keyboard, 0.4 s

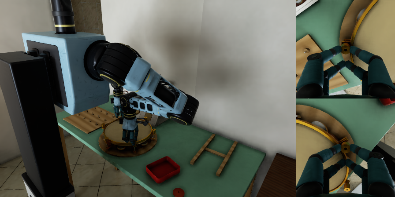R -87 571 830, -1 100 0, -23 -1 -97, 13, tips 18 -15 130, 19 15 131, -19 5 127, -19 -6 128. L -179 571 1102, 0 100 0, 36 0 -93, 14, tips 18 15 130, 19 -15 130, -19 -5 127, -19 5 127. Base. Camera 651, 0 38 92, 100 0 0

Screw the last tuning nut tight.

R> d12 f1 w9 e47 l1 x13 thumb 0 -1 1 index 0 2 2 middle 0 2 2 ring 0 -2 1 L> d5 w15 e50 x14 ring 0 0 1
